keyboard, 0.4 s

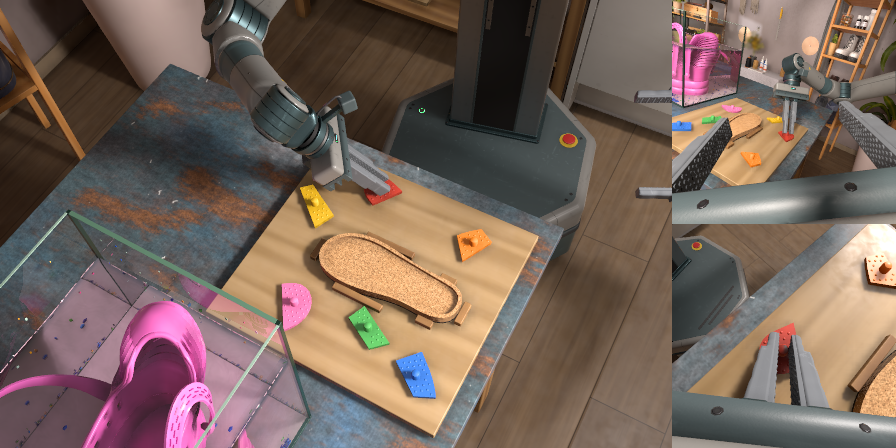R -3 1079 767, 57 82 6, 10 0 -99, 13. L 371 864 661, -99 7 12, 8 -38 92, 128. Camera 1124, -6 84 54, 100 7 0

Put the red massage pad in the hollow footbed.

R> d4 r48 s8 e6 x13
